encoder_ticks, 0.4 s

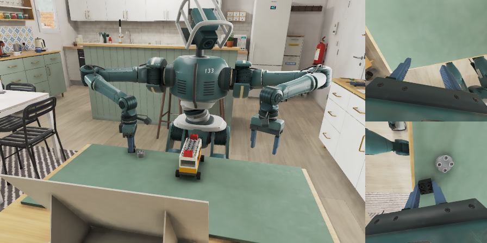R joints 98 66 -114 130 -98 75 -41, 335 -250 32, 0 1 -100, 97 26 0, 31. L joints 121 73 -123 124 -84 83 23, 359 311 108, -1 1 -100, -44 -90 0, 75. Torso joints 351. Base. Camera 1256 174 546, -91 -19 -36, -21 98 1
3166,2800,751,3528,934,2899,1585,31,3424,2874,652,3462,1089,2994,2309,75,351,0,0,2048

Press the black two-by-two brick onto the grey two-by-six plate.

3200,2797,731,3532,951,2898,1585,19,3423,2874,651,3462,1088,2993,2309,75,352,0,0,2048
